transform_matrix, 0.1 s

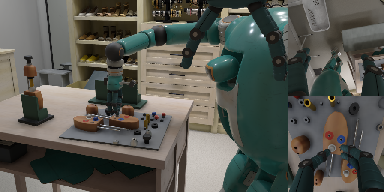R 509 -177 76, 0 -1 -100, 33 94 -1, 25, tips 0 -23 147, 12 19 146, -12 19 147. L 301 437 382, -1 0 -100, 82 -58 -1, 126, tips 0 75 145, 12 -74 147, -12 -74 147. Base. Camera 467 852 466, -7 -95 -31, -100 7 0
right matrix: -0.944 0.329 0.000 0.509 0.329 0.944 -0.007 -0.177 -0.002 -0.007 -1.000 0.076; gripper: 0.025; thumb: 0.000 -0.023 0.147; index: 0.012 0.019 0.146; middle: -0.012 0.019 0.147
left matrix: 0.577 0.817 -0.007 0.301 0.817 -0.577 0.004 0.437 -0.001 -0.008 -1.000 0.382; gripper: 0.126; thumb: 0.000 0.075 0.145; index: 0.012 -0.074 0.147; middle: -0.012 -0.074 0.147
base: 0.000 0.000 0.000

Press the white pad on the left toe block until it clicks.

right matrix: -0.972 0.236 -0.001 0.490 0.236 0.972 -0.002 -0.183 0.000 -0.002 -1.000 0.095; thumb: 0.000 -0.022 0.146; index: 0.012 0.018 0.146
left matrix: 0.577 0.817 -0.006 0.300 0.817 -0.577 0.004 0.437 0.000 -0.007 -1.000 0.382
